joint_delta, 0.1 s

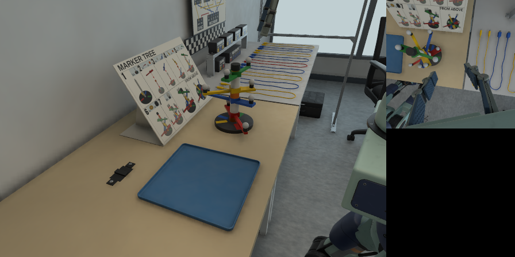R joints 31 41 -29 68 34 76 -94, 494 -394 315, 20 14 -97, 54 -84 -1, 74. Torso joints 416. Base. Camera 97 516 491, 54 -66 -51, -79 -61 -5

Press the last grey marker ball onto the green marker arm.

R510511500471497513504507 B500500500
